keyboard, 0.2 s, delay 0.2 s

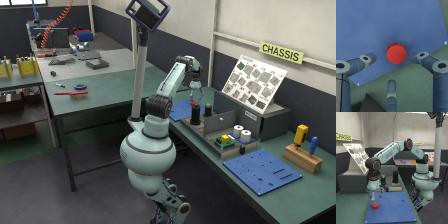R 217 896 2027, -1 100 -1, 54 2 84, 64, tips 0 -40 146, 35 20 146, -35 20 146. Base. Camera 961, 0 45 89, 100 0 0

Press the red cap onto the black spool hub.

> f5 w1
